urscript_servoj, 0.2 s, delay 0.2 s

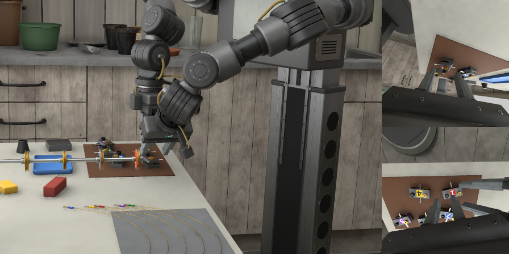R joints 102 -15 -133 65 -49 27 -164, 573 39 62, 2 2 -100, 32 95 2, 26. L joints 87 20 -122 65 -27 48 44, 591 87 49, -24 -68 -70, 93 -36 3, 46. Torso joints 677. Base. Camera 1544 1212 443, -67 -71 -22, -73 68 4
servoj([1.7727, -0.2695, -2.3179, 1.1401, -0.8628, 0.4736, -2.8622]) # right
rq_move(195) # right
servoj([1.5264, 0.3477, -2.1233, 1.1346, -0.4783, 0.8404, 0.7651]) # left
rq_move(149) # left
set_torso([0.677])
set_base([0.000, 0.000, 0.0000])

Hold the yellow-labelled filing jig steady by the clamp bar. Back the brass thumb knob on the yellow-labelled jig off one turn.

servoj([1.7298, -0.0414, -2.0531, 1.4053, -0.9809, 0.1588, -2.0822]) # right
rq_move(182) # right
servoj([1.6421, 0.3051, -2.2650, 1.2350, -0.3798, 0.7756, 0.3304]) # left
rq_move(156) # left
set_base([0.000, 0.000, 0.0004])
